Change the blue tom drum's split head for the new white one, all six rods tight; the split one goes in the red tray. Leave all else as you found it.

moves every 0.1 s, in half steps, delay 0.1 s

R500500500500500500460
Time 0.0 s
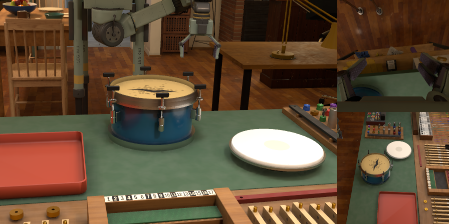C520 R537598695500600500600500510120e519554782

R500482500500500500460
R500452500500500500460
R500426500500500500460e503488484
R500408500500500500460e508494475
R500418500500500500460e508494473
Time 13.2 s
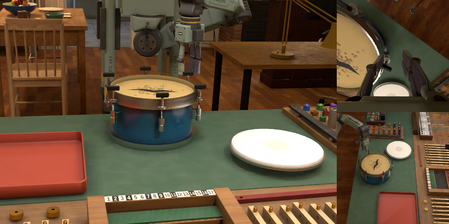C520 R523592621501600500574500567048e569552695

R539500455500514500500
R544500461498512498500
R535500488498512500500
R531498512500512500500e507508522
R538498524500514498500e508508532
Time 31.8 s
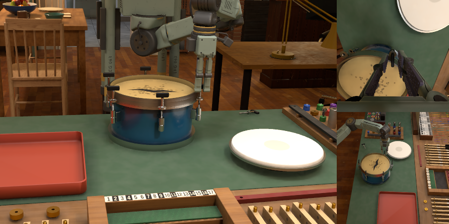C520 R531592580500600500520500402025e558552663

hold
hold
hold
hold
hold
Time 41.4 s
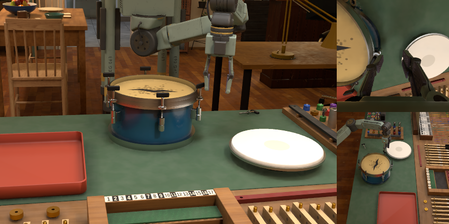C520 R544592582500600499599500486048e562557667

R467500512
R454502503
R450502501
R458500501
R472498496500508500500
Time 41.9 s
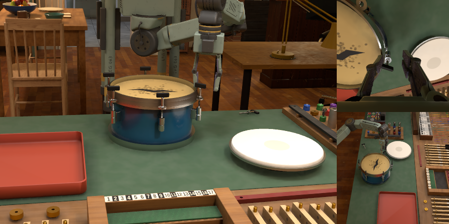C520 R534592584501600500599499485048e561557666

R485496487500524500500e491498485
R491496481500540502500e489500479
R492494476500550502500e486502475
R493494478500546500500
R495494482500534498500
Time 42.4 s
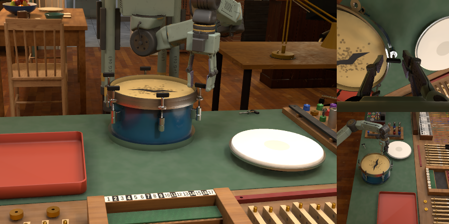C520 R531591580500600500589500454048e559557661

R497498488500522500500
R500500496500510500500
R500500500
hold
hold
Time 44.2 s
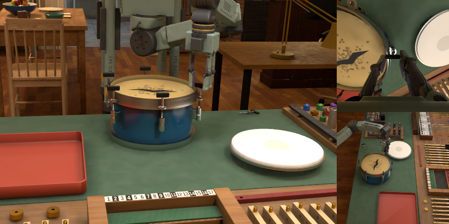C520 R530590578500600500591500460035e558556660

R506500500500394500500e497478510
R506500500500390500500
R506500502500390500500e497478512
R506498504500390500500
R504498504500390500500e497476514
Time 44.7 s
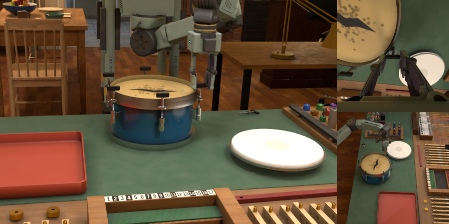C520 R532590578500600500586500552035e557551663

R504500506500390500500
R502498506500390500500
R502498506498392500500e503496508
R500494506500388500500
R500490506500396500500e502502504
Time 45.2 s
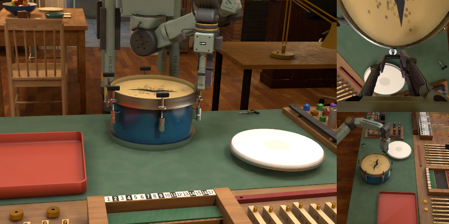C520 R533590580500600500503500600035e556547665

R500492504500436500500e504508500
R500498502500476500500
hold
hold
hold
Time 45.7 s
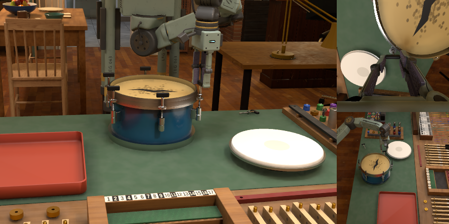C520 R533589581500600500464500593035e557548665

hold
R500476500
R500452500
R500440500
R502444500
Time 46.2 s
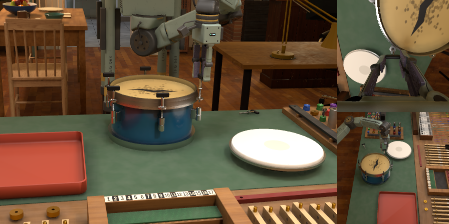C520 R533581581500600500464500593035e555545664

R514458493
R527476488500502500500
R541496489500512500500e498500496
R550508499500528500500
R549516519500552500500
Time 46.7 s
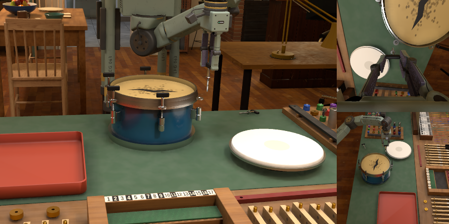C520 R541576579500600500473500596035e553544663

R547524537500574500500
R541528547500588500500e541528547
R535528552500592500500e539526552
R534528554500594500500e537532550
R536526554502594500500e533534548
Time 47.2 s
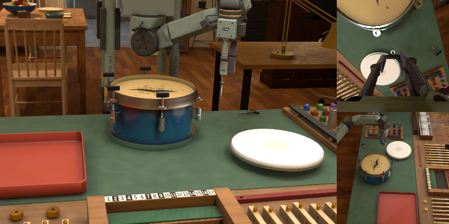C520 R551583591500600499548501587035e564552675

R535528552502594500500e526518554
R536528554500594500500e524512559
R534528554500594500500e522512561
R536528556502596500500e518508561
R536528554502596500500e516514557
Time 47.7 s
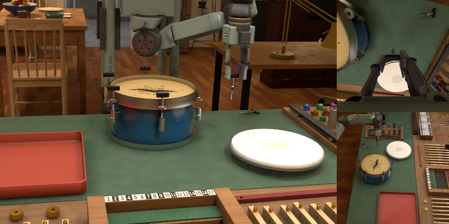C520 R561590605500600500598500521035e570556691

R536528554500596500500e512510561
R536530554500596500500e510512561
R534528554502592500500e504500560
R533534552502592500500e506512558
R531540546500582500500e507524552
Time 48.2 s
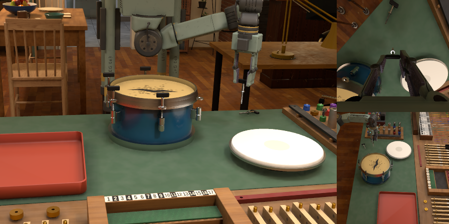C520 R570598619500600500580500441035e573559707

R524554534500564500500e505520544
R515562521500540500500e502512532
R507558510500520500500e503516518
R502548504e505520510
R500534500
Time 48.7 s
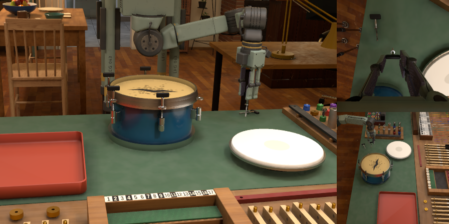C520 R574612624500600500556500417035e574564714

R498524500
R500514500
hold
R500500500
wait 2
R506500506
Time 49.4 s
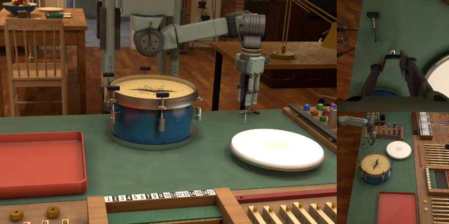C520 R573615624500600500556500417035e574566714

R515500509
R521502515
R525506516
R529512520
R532518522
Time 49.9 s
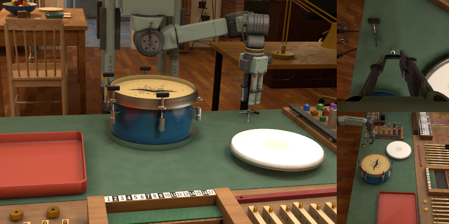C520 R578616627499600499556500417035e574568718

R534528522e499512520
R531534520e499512518
R527538518e499516520
R525536518
R519536513
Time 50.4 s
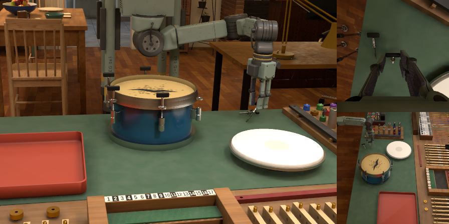C520 R586623633499600500556500417035e574572723

R515538509
R511536507
R508530505500500498500
R504520502
R502512502500500500510
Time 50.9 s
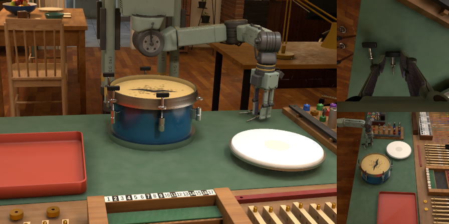C520 R589631635500600500556500417035e575576724

R500506500
hold
hold
R500500500
hold
hold
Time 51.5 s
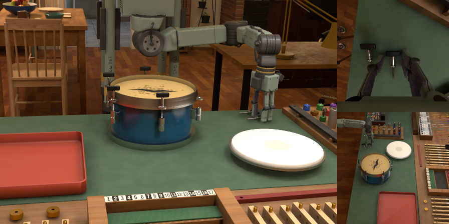C520 R590633635500600500556500417045e575577724

R500472500e498478498
R496442498
R481420491
R461420481
R442420472e494450474
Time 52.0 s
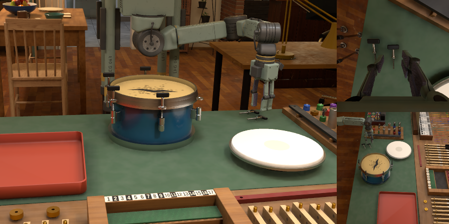C520 R585618633500600499556499417045e574569722

R430426469
R423424463
R423424463
R423426463e487448455
R424428465500502500481
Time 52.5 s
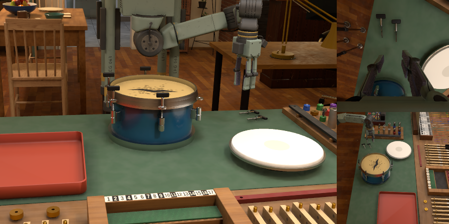C520 R566598624500600500556500417045e572557712

R418432469500504500500
R406440476500506500500e483460457
R399462491500510502500e484466469
R392478501500514502500e488476475
R390492509500518502500e490482477
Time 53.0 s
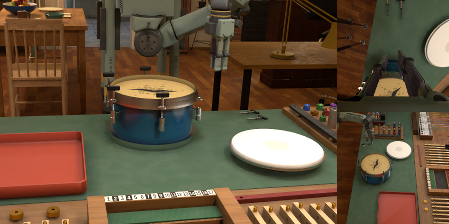C520 R541585620501600500550499413026e568547703

R389498513500520502500e490484475
R385502516500520500500e490488467
R387502515500518500500e499510448
R389502515500518502500
R389502515500520502500
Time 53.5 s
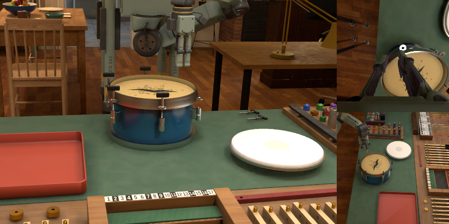C520 R511585624501600499535499406026e566545692

R393500515502518502500e482496433
R405500512502516502500e483508427
R426502509500514502500
R452500505500508502500
R476498504500504502500
